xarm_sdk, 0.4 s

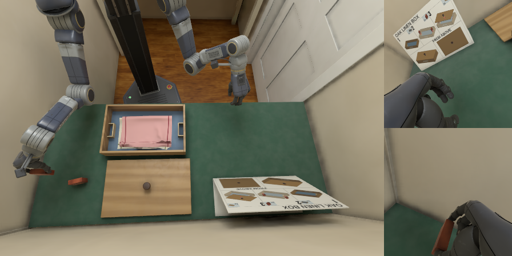R 575 -496 958, 31 -10 -95, -30 -95 0, 36, tips 16 11 125, 16 81 125, 6 44 64, -10 41 57, -22 41 51. L 508 369 973, 0 0 -100, -100 0 0, 30, tips 15 -24 124, 24 -69 126, 6 -69 125, -10 -40 66, -21 -39 59. Base. Camera 831 24 1735, -30 15 -94, 32 95 5
right.set_servo_cartesian([574.8, -495.7, 958.2, 179.9, -18.7, -17.3])
right.set_gripper_position(317)
right.move_thumb(15.5, 11.5, 124.5)
right.move_index(15.5, 80.6, 125.4)
right.move_middle(6.3, 43.9, 63.5)
right.move_ring(-10.1, 40.9, 56.7)
right.move_little(-21.6, 41.0, 51.4)
left.set_servo_cartesian([507.8, 368.9, 972.8, -180.0, 0.0, -89.9])
left.set_gripper_position(268)
left.move_thumb(15.0, -24.0, 124.4)
left.move_index(23.7, -69.3, 125.8)
left.move_middle(6.2, -69.4, 125.5)
left.move_ring(-9.6, -40.1, 65.9)
left.move_little(-21.5, -39.1, 59.5)
base.move(0.0, 0.0, 0.0)

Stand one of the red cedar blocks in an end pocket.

right.set_servo_cartesian([570.2, -397.7, 958.8, 179.5, -20.1, -2.0])
right.set_gripper_position(185)
right.move_thumb(17.1, 34.4, 121.3)
right.move_index(17.5, 57.8, 121.4)
right.move_middle(6.3, 44.9, 62.5)
right.move_ring(-10.1, 42.9, 55.7)
right.move_little(-21.6, 42.0, 50.4)
left.set_servo_cartesian([507.8, 369.4, 972.8, -179.9, -0.1, -89.9])
left.set_gripper_position(271)
left.move_thumb(15.3, -24.0, 124.0)
left.move_index(23.6, -69.6, 126.2)
left.move_middle(5.9, -69.3, 125.2)
left.move_ring(-9.7, -40.5, 65.6)
left.move_little(-21.0, -39.1, 59.2)
base.move(0.0, 0.2, 0.0)
